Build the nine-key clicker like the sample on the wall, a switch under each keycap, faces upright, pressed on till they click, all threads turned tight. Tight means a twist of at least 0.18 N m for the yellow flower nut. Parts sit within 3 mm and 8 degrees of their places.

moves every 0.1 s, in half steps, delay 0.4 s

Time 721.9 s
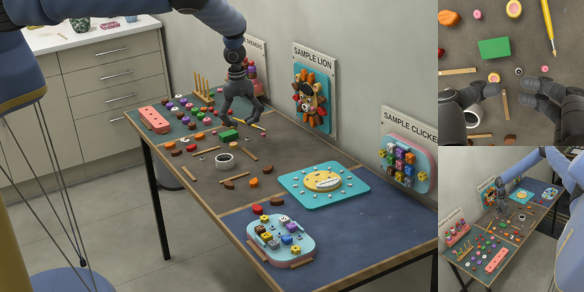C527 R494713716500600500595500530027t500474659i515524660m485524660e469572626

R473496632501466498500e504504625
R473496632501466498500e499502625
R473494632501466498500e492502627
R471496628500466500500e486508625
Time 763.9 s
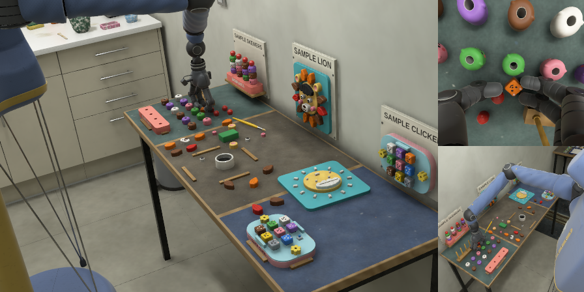C527 R456729795500600500451500587024t500476659i515522660m485522660e469591701

Rt500506496i500496497m500496497
Rt500510494i500495496m500495496
R497496500t500509495
R497488500t500510495i500493497m500492497
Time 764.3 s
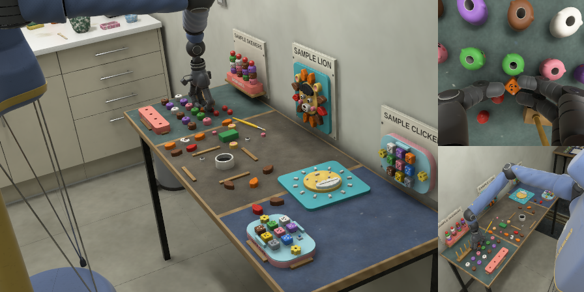C527 R456729795500600500451500587018t500478660i515519661m485519661e469591701

R497478500
R498466499
R498452496
R503442484500502500500
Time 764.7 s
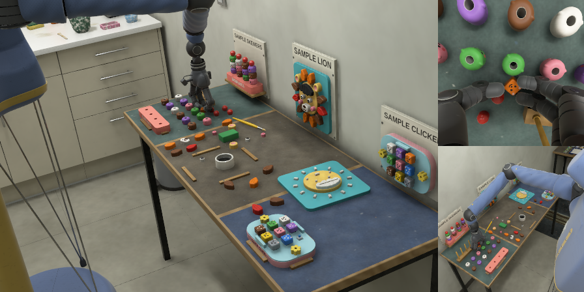C527 R456729795500600500451500587018t500478658i515519660m485519660e469591701

R509438464500504500500e512464456
R518456427499508502500e516472426
R526474398499510502500e518486396
R530490383500512500500e514496388
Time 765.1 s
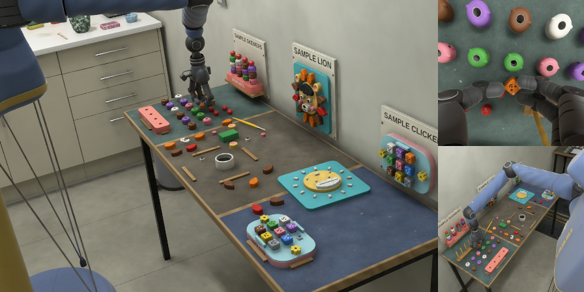C527 R457722795500600500451500587018t500478659i515519660m485519660e469587699

R532494382500512500500e509496384
R529498385499512502500e504498387
R529500385499512502500e498500388
R532494384500512500500e493498388
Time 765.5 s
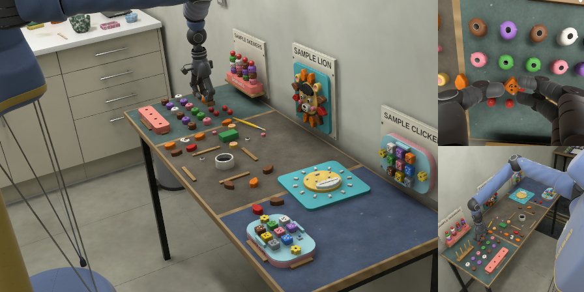C527 R462713776500600500457500590018t500478659i515519660m485519661e474581676

R530496383498512499500e489496393
R529500382497512500500e483500388
R532496384499512502500e479500390
R533494383500512500500
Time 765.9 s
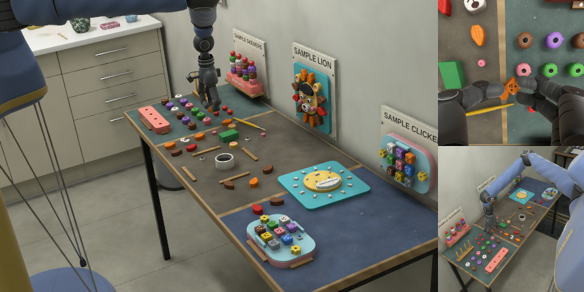C527 R468713754500600501464499593018t500478659i515519660m485519661e474580656

R529500385498512499500
R531496386498512499500
R530498383498514499500e462498404
R530498383500512500500e458498406
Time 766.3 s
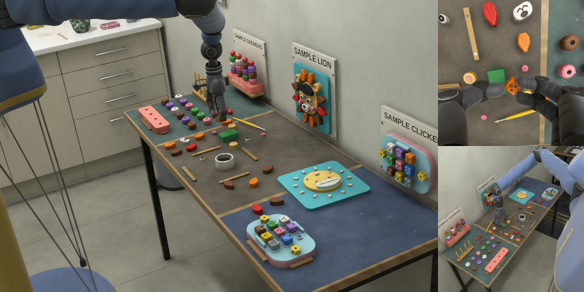C527 R477713724499600501474499597018t500478659i515519660m485519661e469579624

R529496385500512500500e457498413
R530498383497512500500
R532496384498512499500t500509496m500491495
R532496384500512500500
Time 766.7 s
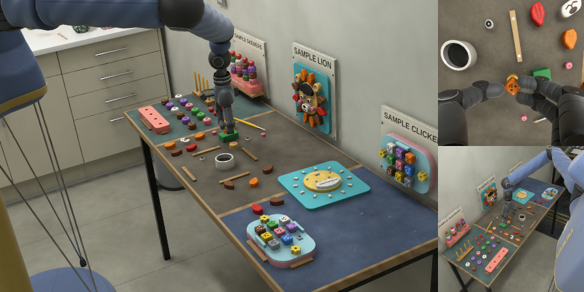C527 R485713699500600501484499599018t500478659i515519660m485519661e460578601

R530496383500512500500
R532496384498512499500
R532496384498512499500
R531498386498514499500
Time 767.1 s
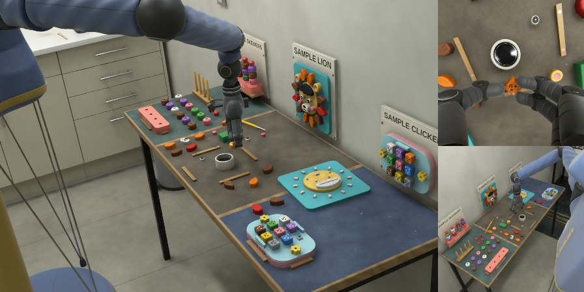C527 R492713672500600501493499600018t500478659i515519660m485519660e448579582

R530498383498514499500
R532496384498512499500
R532496384498512499500e462504467
R532496384498512499500e469508472
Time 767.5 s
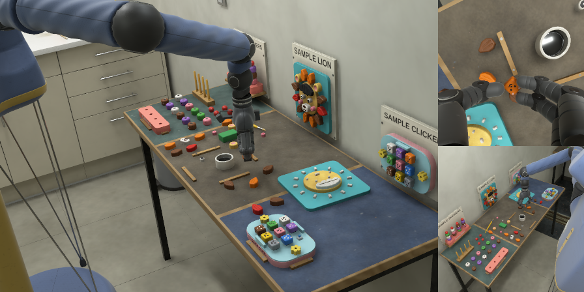C527 R499713646499600501502499600018t500478659i515518660m485519660e437580569

R529496385498512499500e473506476
R529496385498512499500e483502483
R530496383498512499500e484502487
R532494384498512499500
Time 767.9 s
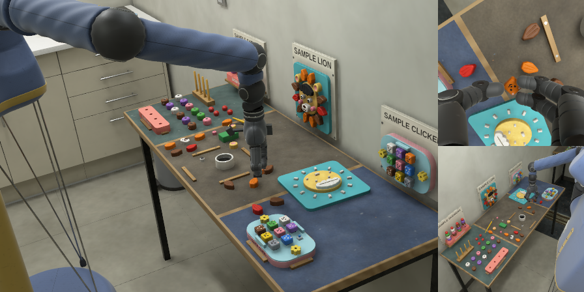C527 R506713624499600500511500599018t500478659i515518660m485519660e430580561

R531494386498512499500
R532492384498512499500
R532492384498512499500
R529492392498512499500
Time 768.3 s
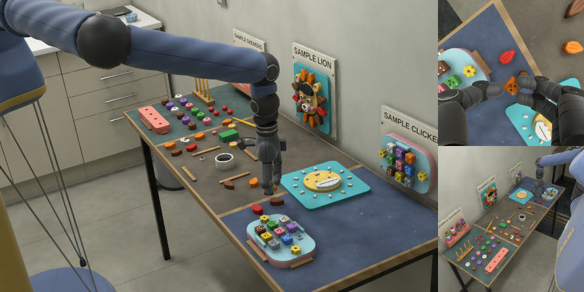C527 R514713598499600501520500598018t500478659i515518660m485519660e424581556

R527490401498510499500
R518492430497508497500
R510494456
R502494481
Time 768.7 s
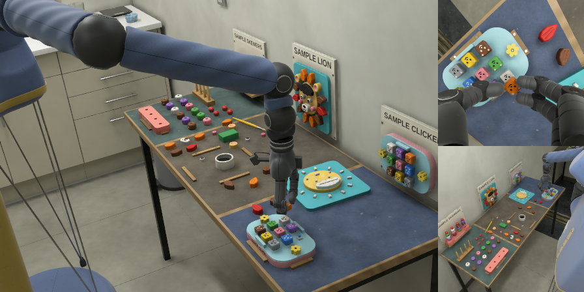C527 R522712569499600501530499595018t500478659i515518660m485519660e423580556

R498494496
hold
hold
hold
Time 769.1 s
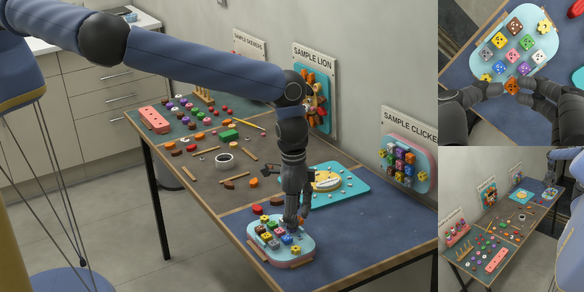C527 R526711554500600500535500594018t500478660i515518660m485519660e425579557

hold
hold
R495496503
hold
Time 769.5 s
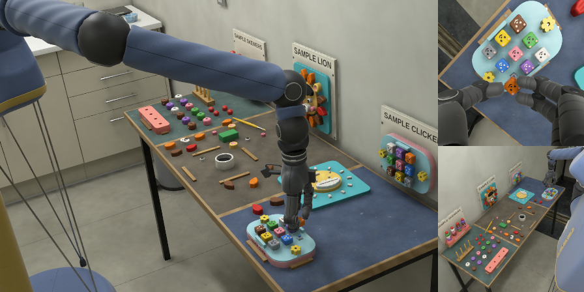C527 R526711554500600500535500594018t500478660i515518660m485519660e425579557

hold
R497496500
hold
R496504502500504500500
R497516503500510500500
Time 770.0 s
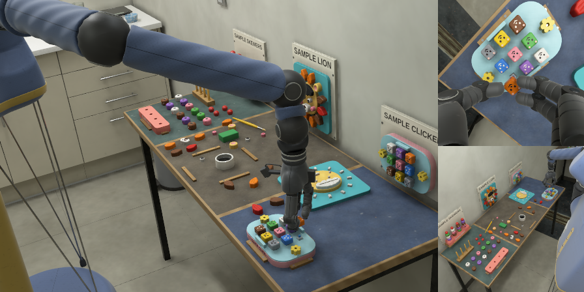C527 R526711555500600500535500594018t500478660i515518660m485519660e425579557

R497526503500512500500
R497530503500508500500
R496524502500504500500
R494514501t500510494m500492497
R496508499
